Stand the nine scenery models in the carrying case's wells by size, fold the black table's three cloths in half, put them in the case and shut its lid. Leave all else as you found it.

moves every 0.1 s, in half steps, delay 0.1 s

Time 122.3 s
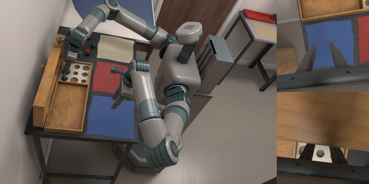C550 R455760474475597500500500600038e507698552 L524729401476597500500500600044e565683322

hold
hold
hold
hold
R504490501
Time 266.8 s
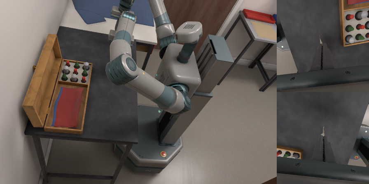C550 R520730534489599501599511500002e564671611 L520730477489599500401489500002e524663394

R487498395499500506500 L487498395499500506500
R487498395e448452417 L487498395
R487498395499500506500e451454414 L487498395499500506500
R488498393e453456410 L487498395
R488498393499500506500e454460409 L487496395499500504500
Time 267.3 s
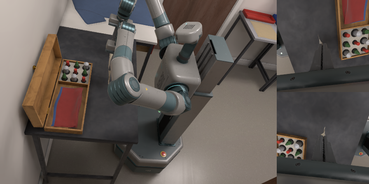C550 R517730510486599501599514500002e552658591 L517730454485599500401485500002e529668369

R489498396499500506500e456464407 L487496395499500504500
R489498398e459468405 L487498395499500506500
R487498397499498506500e461472404 L487498397499500506500
R488498399e463474402 L487498399
R488498401499500506500 L488498401499500504500
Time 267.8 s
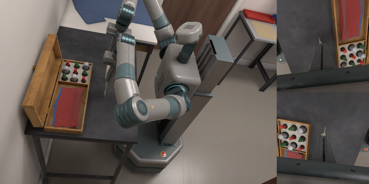C550 R514730491483598501598517500002e545652575 L514730435482598500402482500002e535673353

R489498408 L489498408499500504500
R490498414499500506500 L489498416499500506500
R491498425 L491496427e543528442
R493498435 L493498435499500504500
R495498446 L494496443
